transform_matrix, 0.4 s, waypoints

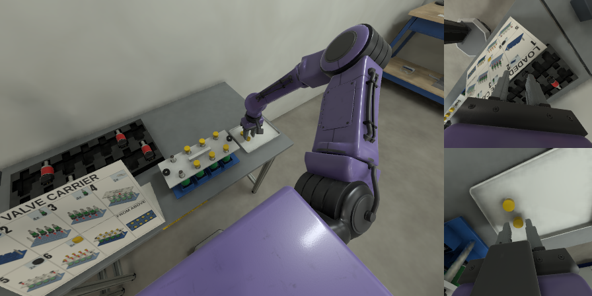R 457 -428 40, 0 0 -100, -17 -98 0, 33. L 461 421 330, 0 0 -100, 83 56 0, 36. Base. Head -33 56. Camera 110 -38 668, 47 -30 -83, -54 -84 0
right matrix: 0.985 -0.174 -0.002 0.457 -0.174 -0.985 0.000 -0.428 -0.002 0.001 -1.000 0.040; gripper: 0.033
left matrix: -0.564 0.826 -0.001 0.461 0.826 0.564 -0.001 0.421 0.000 -0.001 -1.000 0.330; gripper: 0.036
base: 0.000 0.000 0.000
head: -0.575 0.977

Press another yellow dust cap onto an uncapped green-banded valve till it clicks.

right matrix: 0.985 -0.174 0.001 0.458 -0.174 -0.985 0.004 -0.428 0.000 -0.004 -1.000 0.019
left matrix: -0.564 0.826 -0.002 0.461 0.826 0.564 -0.001 0.421 0.000 -0.002 -1.000 0.330
